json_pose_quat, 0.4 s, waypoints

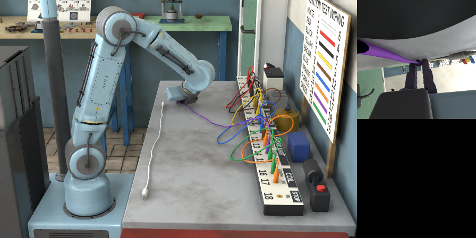R 347 300 15, -33 67 -67, -89 -45 -1, 10. Base. Camera 412 -1302 597, -5 92 -38, 100 4 -1
{"arm": {"position": [0.347, 0.300, 0.015], "rotation": [0.216, -0.778, 0.479, 0.345], "gripper": 0.010}, "base": [0.000, 0.000, 0.000]}

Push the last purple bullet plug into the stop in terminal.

{"arm": {"position": [0.352, 0.281, 0.068], "rotation": [0.207, -0.807, 0.461, 0.307], "gripper": 0.000}}
